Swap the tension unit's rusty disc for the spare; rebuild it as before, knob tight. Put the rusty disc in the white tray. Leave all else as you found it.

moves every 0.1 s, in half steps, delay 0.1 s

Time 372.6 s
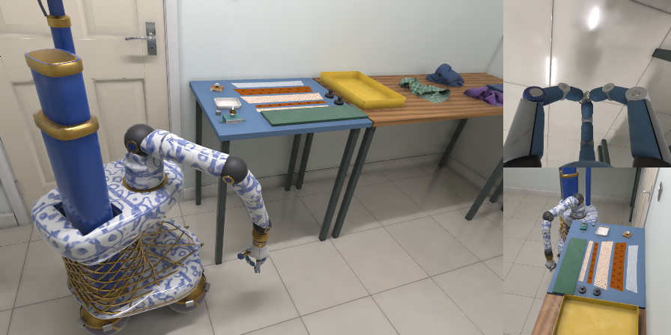C534 R531786487500600500493500600011t500485632i512506632m489506632e499650471

R500456500e498456500
R500452500e500452500
R500454500e500456498
R500458500e498456500
R500456500e498454500
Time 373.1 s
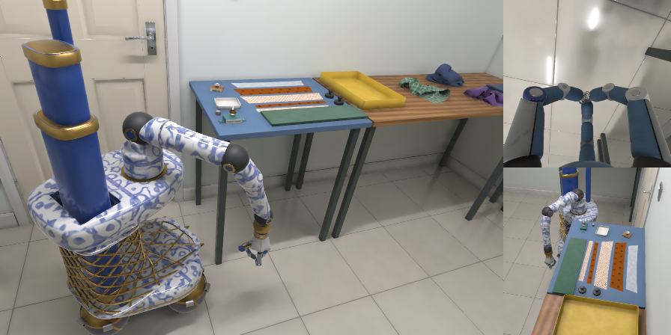C534 R531775487500600500493500600011t500485632i512506632m489506632e499639471

R500452500e500452500
R500454500e500454500
R500456500e500456500
R500458500e500460498
R500462500e500464500
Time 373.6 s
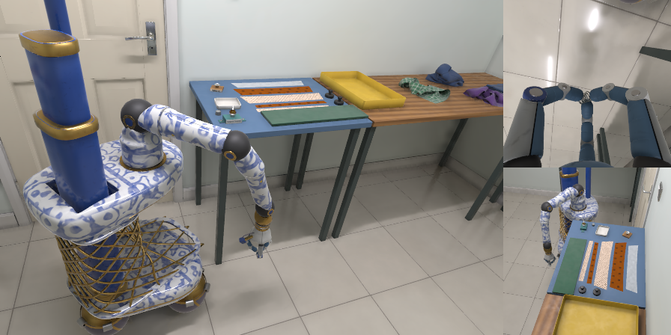C534 R531763487500600500493500600011t500485632i512506632m489506632e499627471

R500460500e500460500
R500462500e500462500
R500462500e498460500
R500458500e500460500
R500456500e498454500
